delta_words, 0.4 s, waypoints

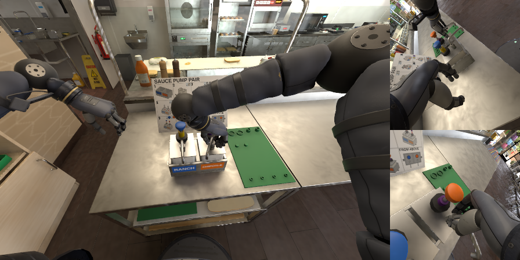R 65 392 329, 1 100 -4, 91 1 42, 13, tips 20 34 123, 16 62 125, 3 62 124, -12 57 121, -28 59 109. L -300 330 326, 0 100 -1, -100 0 -4, 44, tips 15 -17 124, 23 -76 126, 6 -77 125, -10 -40 66, -21 -39 59. Base. Camera 561, 0 71 71, 100 0 0

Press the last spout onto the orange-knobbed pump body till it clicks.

R left 1 up 1 near 2 close 13t497524491i505483494m501495499l500500500 L up 1 near 1 tipaway 0 close 1t500501500i500500500m500500500r500500500l500499499 B500500500
